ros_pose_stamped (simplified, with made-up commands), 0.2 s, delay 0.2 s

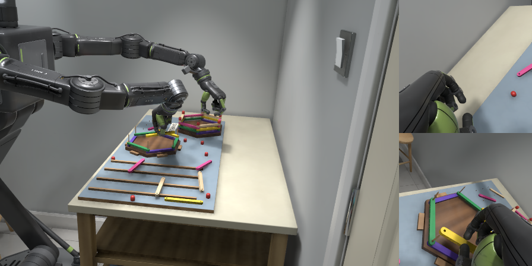R 493 107 91, -4 6 -100, -51 86 7, 2, tips 17 34 106, 18 57 108, 7 45 63, -10 43 56, -22 42 50. L 674 238 138, -4 -11 -99, -93 37 0, 8, tips 17 -30 107, 18 -64 108, 6 -44 74, -10 -40 66, -21 -39 60. Base. Camera 760 -1135 557, -9 94 -34, 99 11 5
right_pose: {position: {x: 0.4925, y: 0.1065, z: 0.0908}, orientation: {x: 0.265, y: -0.964, z: -0.033, w: 0.012}}
right_gripper: {position: 0.0018}
right_thumb: {thumb_x: 0.0174, thumb_y: 0.0340, thumb_z: 0.1063}
right_index: {index_x: 0.0185, index_y: 0.0566, index_z: 0.1079}
right_middle: {middle_x: 0.0067, middle_y: 0.0450, middle_z: 0.0627}
right_ring: {ring_x: -0.0099, ring_y: 0.0430, ring_z: 0.0556}
right_little: {little_x: -0.0218, little_y: 0.0419, little_z: 0.0505}
left_pose: {position: {x: 0.6738, y: 0.2379, z: 0.1384}, orientation: {x: 0.560, y: -0.827, z: 0.033, w: 0.048}}
left_gripper: {position: 0.0083}
left_thumb: {thumb_x: 0.0174, thumb_y: -0.0303, thumb_z: 0.1066}
left_index: {index_x: 0.0179, index_y: -0.0636, index_z: 0.1079}
left_middle: {middle_x: 0.0061, middle_y: -0.0435, middle_z: 0.0740}
left_ring: {ring_x: -0.0100, ring_y: -0.0400, ring_z: 0.0662}
left_little: {little_x: -0.0210, little_y: -0.0392, little_z: 0.0597}
base: {forward: 0.0000, left: 0.0000, turn_left: 0.000}

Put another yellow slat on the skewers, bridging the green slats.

right_pose: {position: {x: 0.4939, y: 0.1068, z: 0.0812}, orientation: {x: 0.258, y: -0.966, z: -0.022, w: 0.018}}
right_gripper: {position: 0.0000}
right_thumb: {thumb_x: 0.0176, thumb_y: 0.0378, thumb_z: 0.1040}
right_index: {index_x: 0.0189, index_y: 0.0516, index_z: 0.1058}
right_ring: {ring_x: -0.0100, ring_y: 0.0432, ring_z: 0.0554}
right_little: {little_x: -0.0210, little_y: 0.0411, little_z: 0.0511}
left_pose: {position: {x: 0.6738, y: 0.2379, z: 0.1384}, orientation: {x: 0.560, y: -0.827, z: 0.032, w: 0.048}}
left_thumb: {thumb_x: 0.0175, thumb_y: -0.0302, thumb_z: 0.1066}
left_index: {index_x: 0.0179, index_y: -0.0635, index_z: 0.1078}
left_middle: {middle_x: 0.0066, middle_y: -0.0433, middle_z: 0.0739}
left_ring: {ring_x: -0.0100, ring_y: -0.0400, ring_z: 0.0661}
left_little: {little_x: -0.0215, little_y: -0.0392, little_z: 0.0591}
